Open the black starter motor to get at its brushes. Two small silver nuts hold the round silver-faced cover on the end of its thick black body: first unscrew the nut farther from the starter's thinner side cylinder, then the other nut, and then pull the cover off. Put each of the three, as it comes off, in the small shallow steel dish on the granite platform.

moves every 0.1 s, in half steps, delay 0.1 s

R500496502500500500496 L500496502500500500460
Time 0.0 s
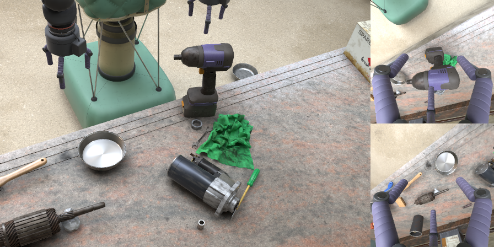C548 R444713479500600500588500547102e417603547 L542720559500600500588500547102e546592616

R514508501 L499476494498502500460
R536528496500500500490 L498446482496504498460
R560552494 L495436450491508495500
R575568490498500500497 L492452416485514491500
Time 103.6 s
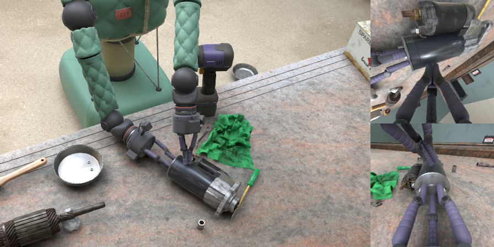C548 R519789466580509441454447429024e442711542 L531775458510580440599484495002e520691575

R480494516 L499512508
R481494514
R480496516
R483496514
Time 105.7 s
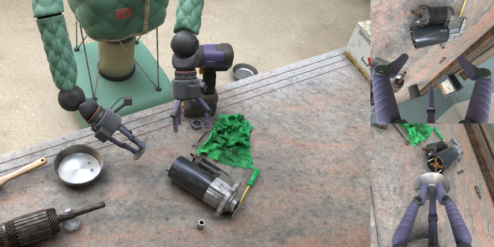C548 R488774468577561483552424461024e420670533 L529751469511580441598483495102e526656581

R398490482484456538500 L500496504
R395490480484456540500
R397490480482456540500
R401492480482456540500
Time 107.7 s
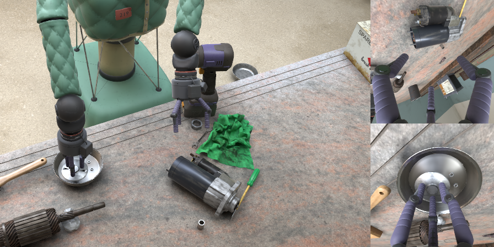C548 R446791458499600492588505547039e427678531 L529751469511580441598483495102e526656581

R502496504500502500540
R513490507508502499540
R521486510516500498540
R521486508516500498540
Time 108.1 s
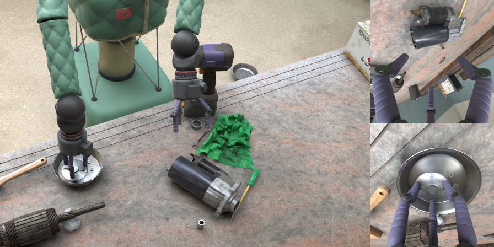C548 R447791459499600494588504546072e429679531 L529751469511580441598483495102e526656581

hold
hold
hold
hold
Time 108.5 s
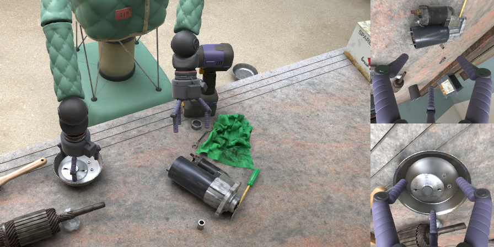C548 R449790459500600500588500547102e430681531 L529751469511580441598483495102e526656581

hold
hold
L500496502
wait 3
R500508502
R502520504
R507520509
R514508517
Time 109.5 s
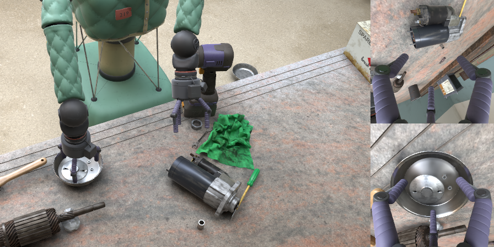C548 R449793460500600500589500547102e430684531 L529751469511580441598483495102e526656581

R523500526
R532498535
R545498548
R556496557
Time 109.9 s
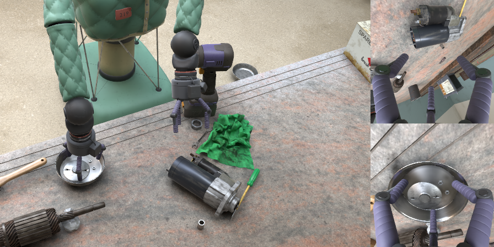C548 R454793464500600500589501546099e432679531 L529751469511580441598483495102e526656581

R561498564
R559498562
R549498551
R540498540
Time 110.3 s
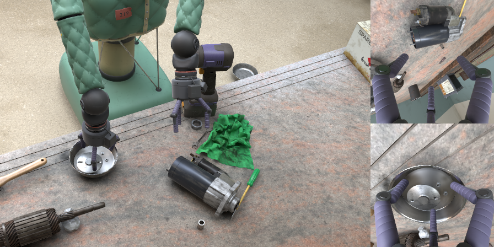C548 R464793474500600500588500547099e436673533 L529751469511580441598483495102e526656580

R525498526 L500496502
hold
hold
hold
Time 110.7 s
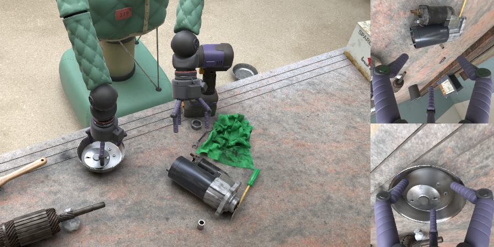C548 R467793477500600500589500547099e437671534 L529751469511580441598483495102e526656580

R496490500
R494480497
R491458493
R489434491
R479404494
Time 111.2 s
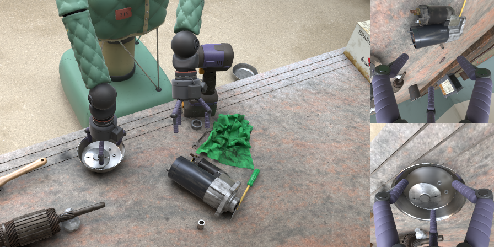C548 R466789477500600500588500547101e436667534 L529751469511580441598483495102e526656580

R466388501
R440384506
R423396510
R419418510
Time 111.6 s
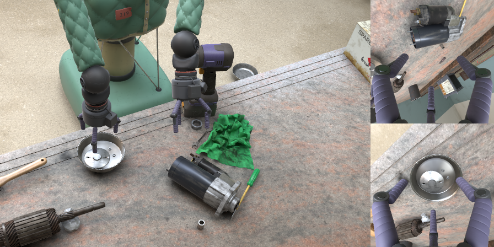C548 R459770476500600499588501547102e428650537 L529751469511580441598483495102e526656580

R431436509
R456460506
hold
hold
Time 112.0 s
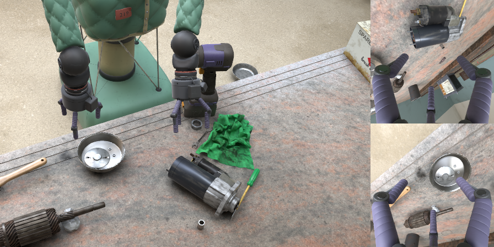C548 R448761478500600500588500547102e422643540 L529751469511580441598483495102e526656580

hold
hold
hold
hold
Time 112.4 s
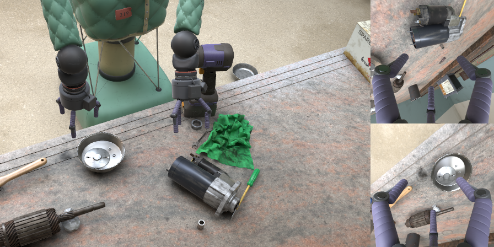C548 R448760478500600500588500547102e422643540 L529751469511580441598483495102e526656580

hold
hold
hold
hold
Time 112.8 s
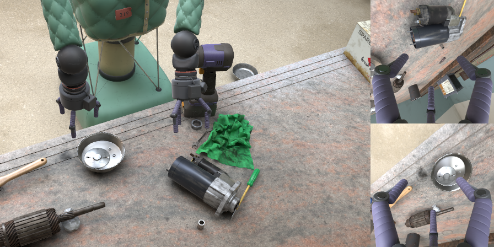C548 R448760478500600500588500547102e422643540 L529751469511580441598483495102e526656580

hold
hold
hold
hold
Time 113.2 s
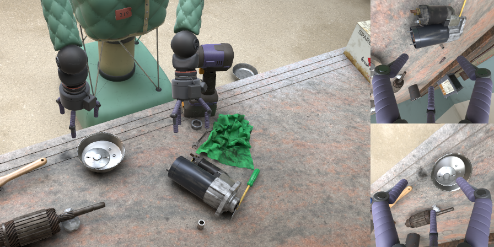C548 R448760478500600500588500547102e422643540 L529751469511580441598483495102e526656580

done
